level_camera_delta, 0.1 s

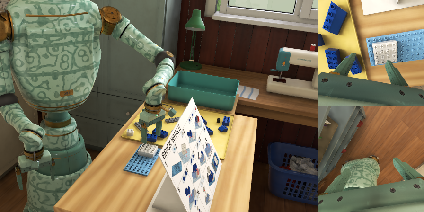R -413 866 1076, 0 100 0, -84 0 -55, 110. L 19 719 1222, 1 100 0, -64 1 -77, 77. Base. Camera 1579, 3 43 90, 100 -7 0

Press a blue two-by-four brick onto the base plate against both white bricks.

R500500500 L499499519500533501500 B500500500
